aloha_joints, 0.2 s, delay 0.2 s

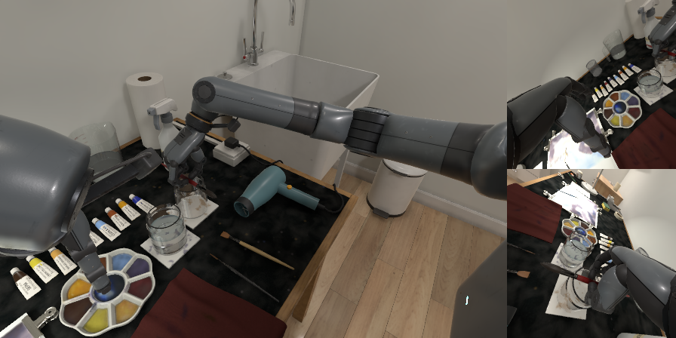R joints 57 39 -38 69 89 -76 -46, 672 -145 102, -4 0 -100, 26 97 -1, 0, tips 17 35 107, 25 56 109, 6 45 64, -14 42 57. L joints 75 78 -57 113 -107 76 -125, 541 152 259, 0 0 -100, -100 0 0, 96, tips 17 13 122, 29 -106 124, 6 -107 125, -18 -107 121. Torso joints 585. Camera 248 190 570, 43 -64 -63, -81 -58 3
[1.314, 1.365, -0.990, 1.972, -1.874, 1.319, -2.185, 1.00, 0.017, 0.013, 0.122, 0.029, -0.106, 0.124, 0.006, -0.107, 0.125, -0.018, -0.107, 0.121, 0.988, 0.680, -0.666, 1.203, 1.549, -1.330, -0.803, 0.00, 0.017, 0.035, 0.107, 0.025, 0.056, 0.109, 0.006, 0.045, 0.064, -0.014, 0.042, 0.057, 0.585]

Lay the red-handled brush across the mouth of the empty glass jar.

[1.314, 1.363, -0.990, 1.969, -1.874, 1.319, -2.187, 1.00, 0.017, 0.013, 0.122, 0.029, -0.106, 0.124, 0.006, -0.107, 0.125, -0.018, -0.107, 0.121, 0.984, 0.674, -0.669, 1.196, 1.543, -1.322, -0.810, 0.00, 0.017, 0.039, 0.106, 0.024, 0.051, 0.106, 0.006, 0.045, 0.064, -0.013, 0.042, 0.057, 0.585]
